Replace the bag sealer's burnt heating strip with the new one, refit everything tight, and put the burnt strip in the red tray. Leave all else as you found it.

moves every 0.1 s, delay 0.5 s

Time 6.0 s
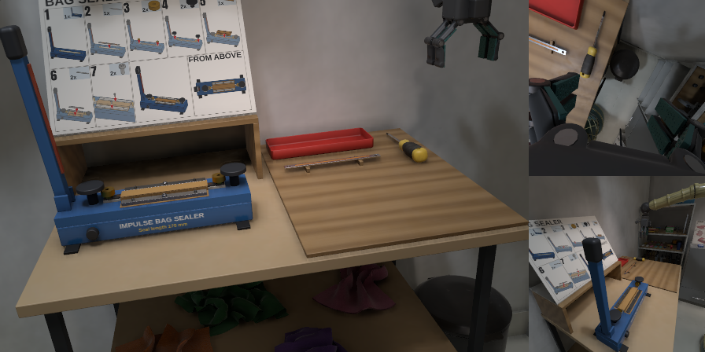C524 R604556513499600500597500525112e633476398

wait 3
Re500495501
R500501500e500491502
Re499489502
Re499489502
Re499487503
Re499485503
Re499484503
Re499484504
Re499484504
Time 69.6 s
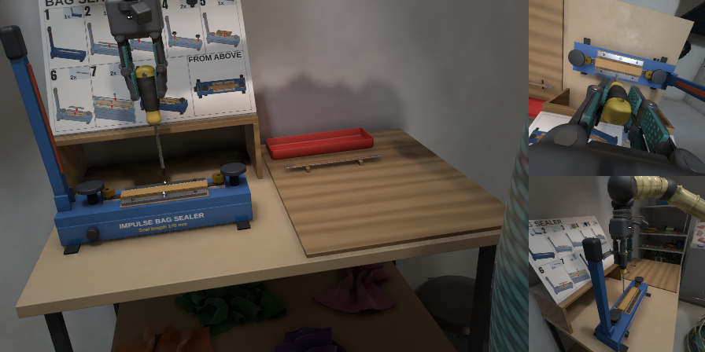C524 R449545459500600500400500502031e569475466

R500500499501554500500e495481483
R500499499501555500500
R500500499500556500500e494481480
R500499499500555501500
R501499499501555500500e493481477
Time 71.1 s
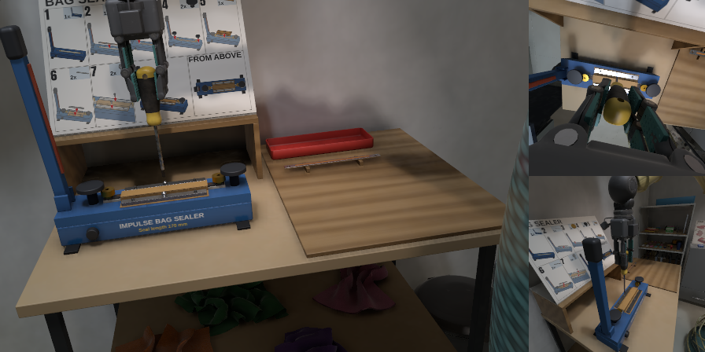C524 R449546459500600499600500493031e558444431

R501499501501558500500
R500499500501542500500
R499499500501519500500
hold
hold
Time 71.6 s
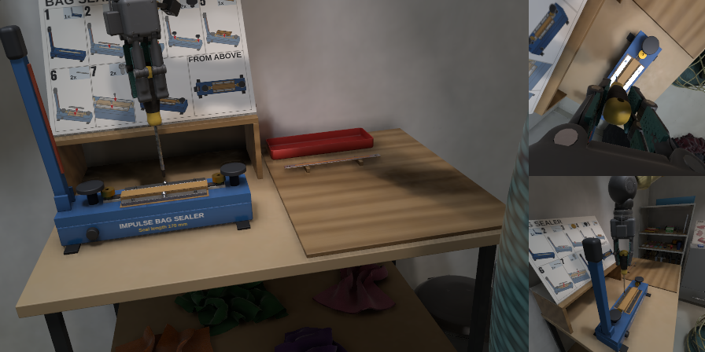C524 R449546459500600500537500407031e549438412

hold
R500500499500500500500
hold
R500502500
R500505499
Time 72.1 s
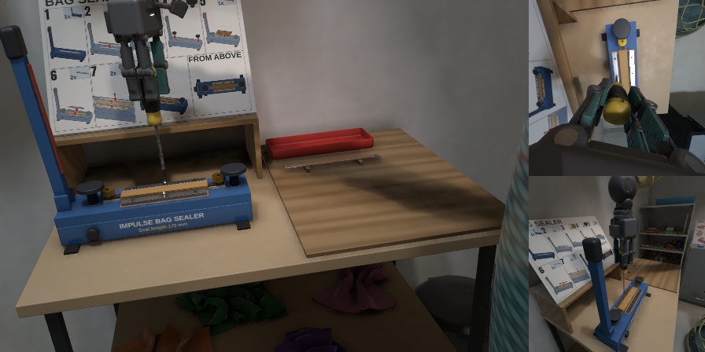C524 R449546459500600500476500403031e542438400

R499506499
R499505499
R500505500499497500500
R500505500499492500500
R500504499499477500500e510501519
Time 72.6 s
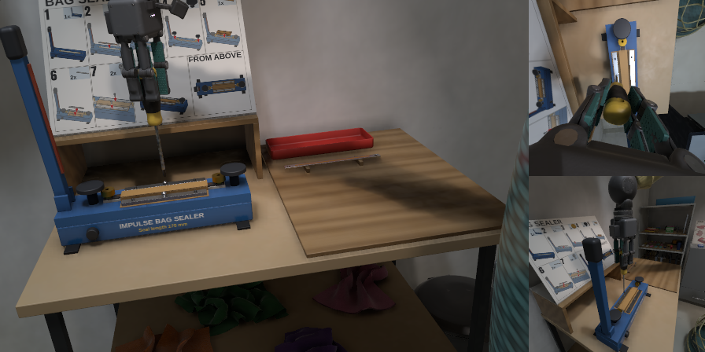C524 R449546459500600500476500403031e542438400

R500504498499457500500e517502531
R500504499499445500500e521504539
R500504500498442500500
R500504500497441500500
R500504500497441500500e520513543
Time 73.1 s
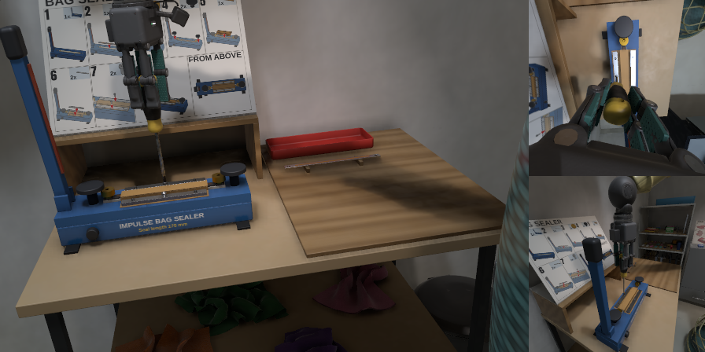C524 R449549459500600500482500402031e542439402

R500504500498441500500e519516543
R499504500498441499500e517518541
R499504501498441499500e515520539
R499504501498441500500e514521537
R499504500498441500500e513522534
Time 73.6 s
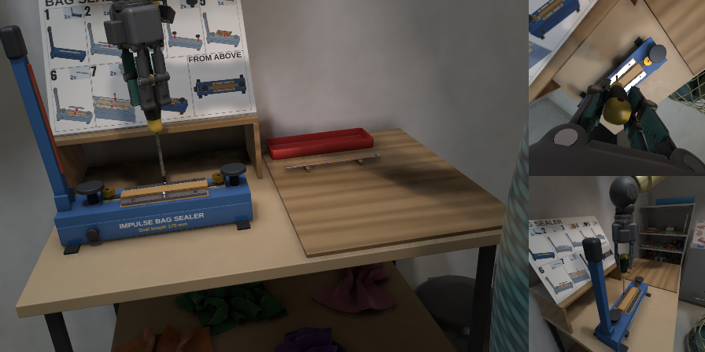C524 R449549458500600502572501430031e551440419

R499504500498441500500e512523532
R499504500498442500500e511523530
R499504501498443500500e510524529
R500504501498443500500e509524527
R500504500498443500500e509523524
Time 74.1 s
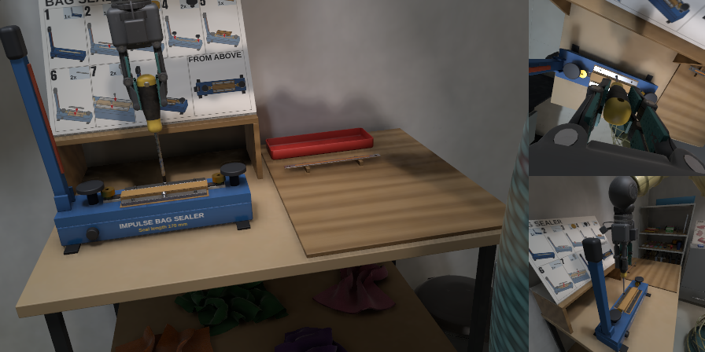C524 R449549459501600501594499534031e560449438

R500504500499445500500e508521521
R500504500499446500500e507521519
R500504500499446500500e506521518
R501504500499446500500e506521517
R501504500499446500500e505520516
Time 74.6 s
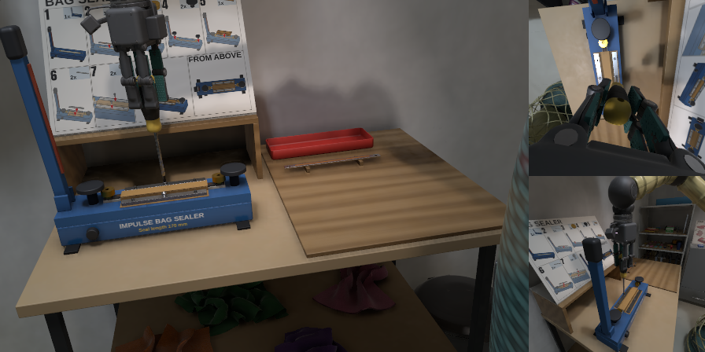C524 R449549459501600501512499599031e564460453

R500504500499446500500e504519514
R500504500499446500500e503519513
R500504500499447500500e502519512
R500504500499447500500e502519512
R501504500499447500500e502518511
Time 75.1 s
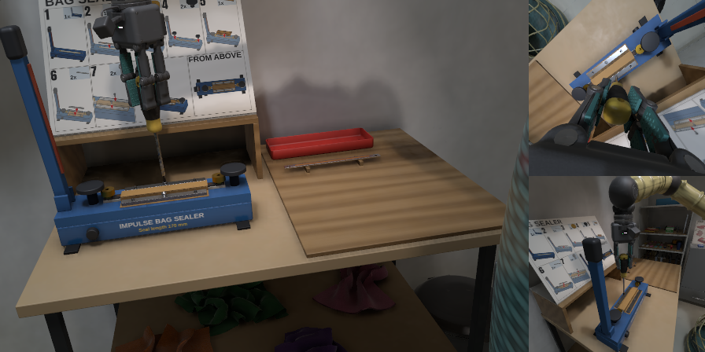C524 R449549459500600501421500561031e567471462

R501504500499448500500e502518510
R500504500499448500500e501518509
R500504500499448499500e500517508
R500504500499453500500e501515508
R501504500499471500500e501511506
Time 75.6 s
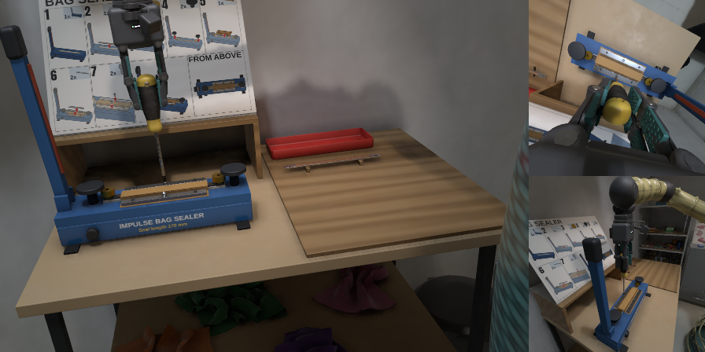C524 R449549458500600501407500464031e568480468

R500504500499489500500e501506503
hold
hold
R500504499
hold
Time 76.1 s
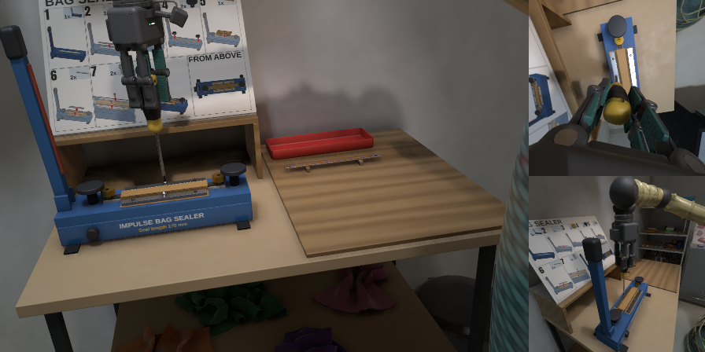C524 R449549458500600501475501403031e569487472

R500503500
R500500500
R500496500
R500492499500505500500
R500489499500513500500
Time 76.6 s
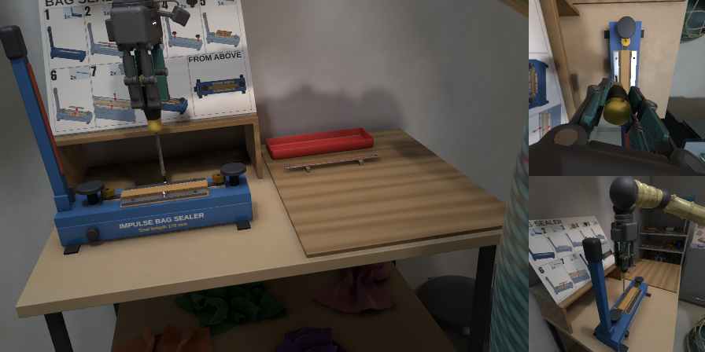C524 R450549458500600500485500401031e569488473

R500491500500529500500e500490495
R499495501500544500500e500488494
R499498501500551500500e500486493
R499499500501553501500
R500499500501553501500e500484492
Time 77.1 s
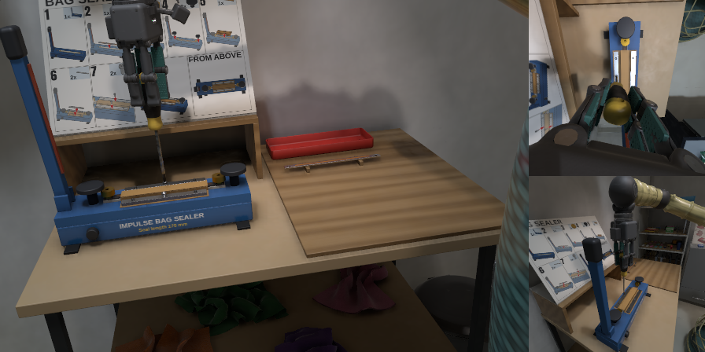C524 R450547459500600500481500402031e569487472

R500499500500553500500
R500500501500553500500e499486491
R500500500501553500500
R501500500501553500500
R500499499500552501500e499483488
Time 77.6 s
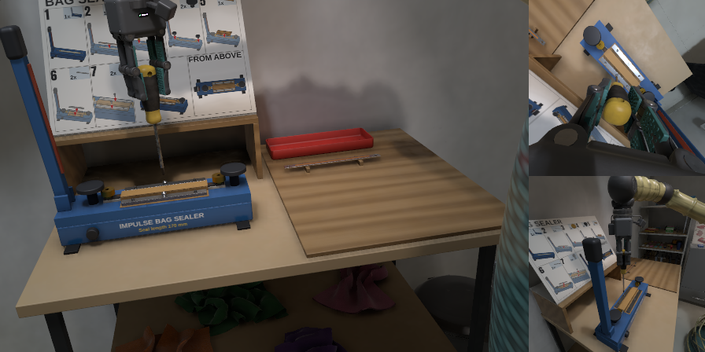C524 R449545459500600500416500445031e569480469

R500499499500553501500
R500500500500553500500e497483487
R500499500501553500500
R500500499501554500500e495482483
R500499499500554500500
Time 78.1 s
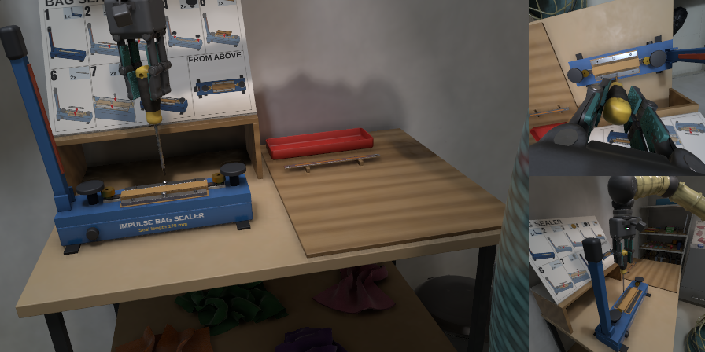C524 R449545459500600500409500542031e569471463

R500500499500555500500e494481480
R500499499501556500500
R501499498501556500500e493480476
R501499499501557501500
R501499500500558501500e491481472
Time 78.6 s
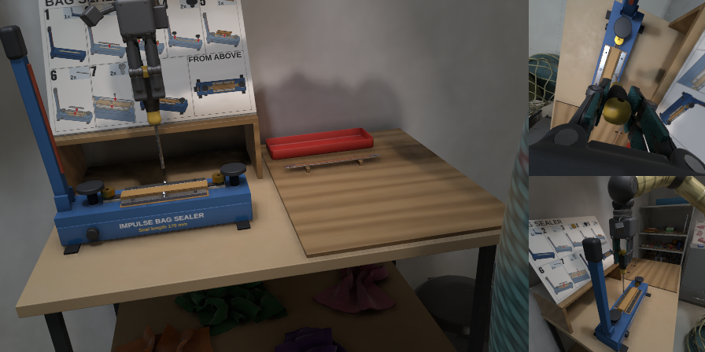C524 R449545459500600500489500599031e567461455

R500499499500559500500e488482471
R500499499501558500500
R500499499501558500500e485484467
R500499499500558500500
R500500500500559500500e483488465
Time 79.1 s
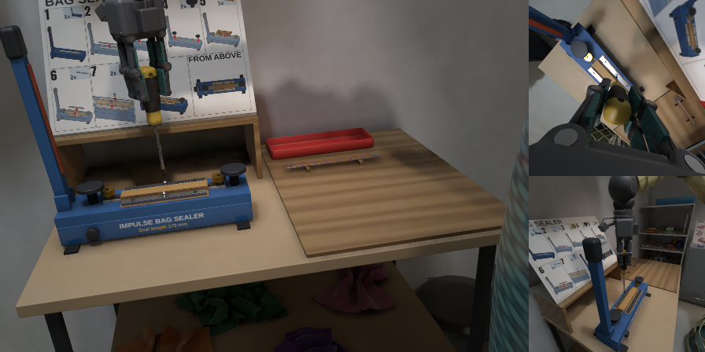C524 R449546459500600500582500557031e563450442

R500500500501557500500
R500499500501557500500e482492464
R501499499501558500500
R501500500501558500500e480497463
R500500500501543500500
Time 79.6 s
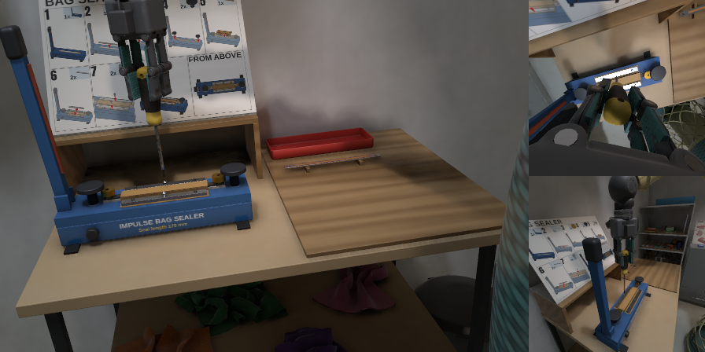C524 R450546459500600499586500450031e555441424

R500499500501519500500
R501499501
hold
hold
R499500499499500500500
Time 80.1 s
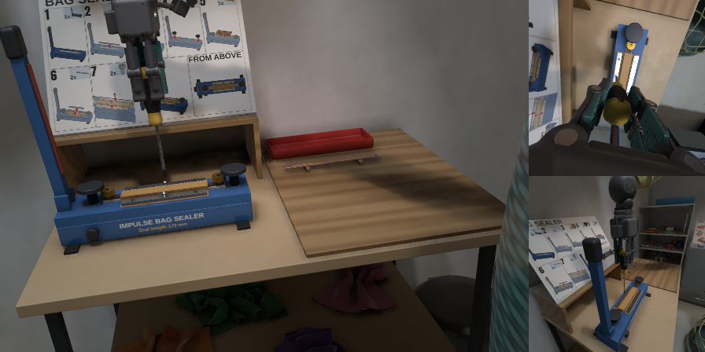C524 R450546459500600500493500400031e545437404

R499503499
R499506500
R499507499
R499505499500499500500
R500505500500495500500
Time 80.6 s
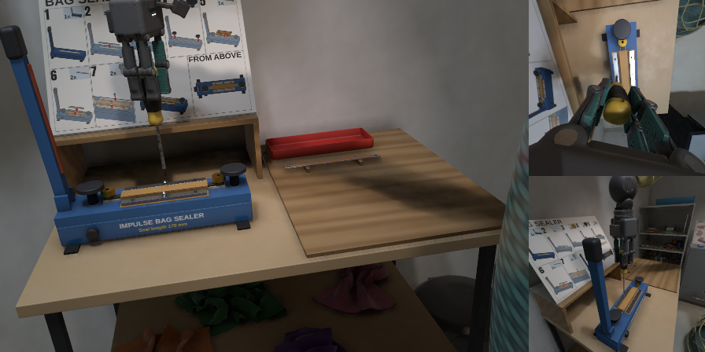C524 R450546459500600500476500403031e543437401

R500505500500487500500
R500504499499469500500
R500504499499451500500e518503534
R500504500498442500500e522506542
R500504501498441500500e522509545
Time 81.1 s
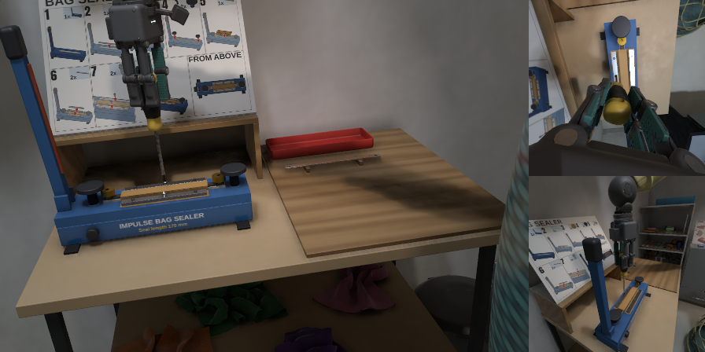C524 R449548459500600500477500403031e542438402

R500504501498441500500e521511544
R500504500498441500500e519514542
R500504500498441500500e517517541
R500505501498441499500e516519540
R499505501497441499500
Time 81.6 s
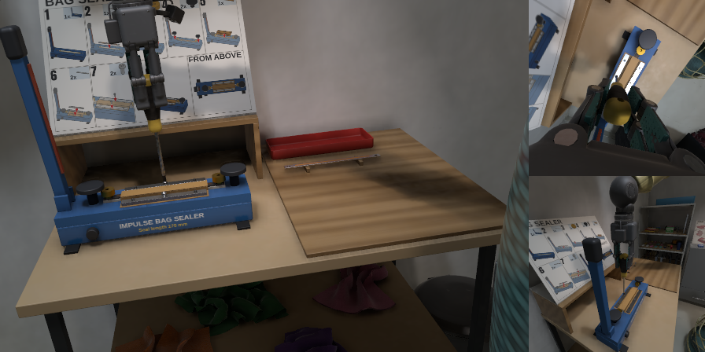C524 R449549458501600501543501410031e548439413

R499505501498441500500
R499505500498441500500e513522533
R499505500498441500500e512525533
R499505501498442500500e511524531
R499505501498443500500e510524528
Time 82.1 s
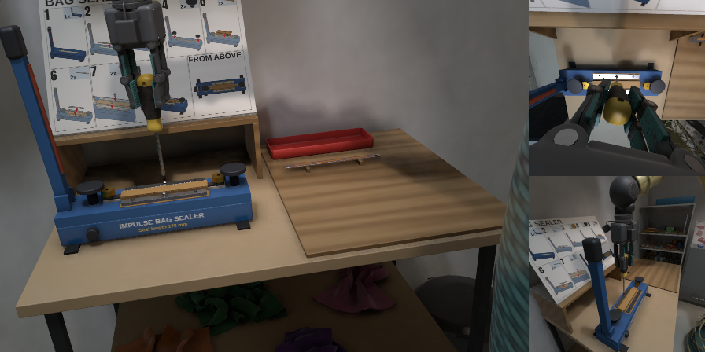C524 R449549458501600502600499499031e558446433

R500505501498444501500e509523526
R500505501498444501500e509523524
R500504500499445500500e508522521
R500504500499445500500e507522519
R500504500499446500500e506521518
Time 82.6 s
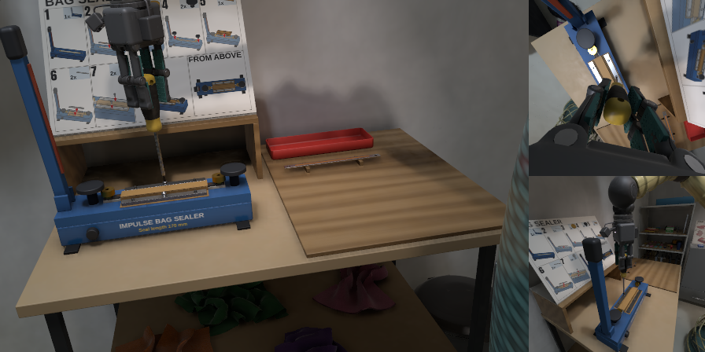C524 R448549459501600501545498589031e563456448

R501504501499446501500e506520517
R501504501499447501500e505519515
R501504500499446500500e504520514
R500504500500446500500e503519513
R500504500500447500500e503519512
